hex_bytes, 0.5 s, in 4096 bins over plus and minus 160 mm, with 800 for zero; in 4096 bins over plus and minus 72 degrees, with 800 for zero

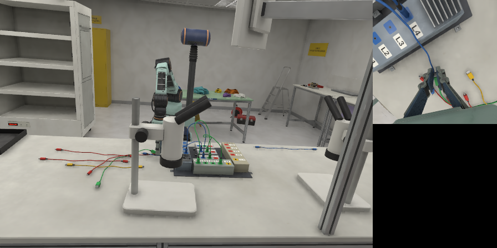R -108 548 1189, 1 100 1, -18 1 -98, 10. Base. Camera 606, 2 31 95, 100 -8 0

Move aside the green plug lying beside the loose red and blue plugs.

8538E79B37FC8048EDCCC800800800
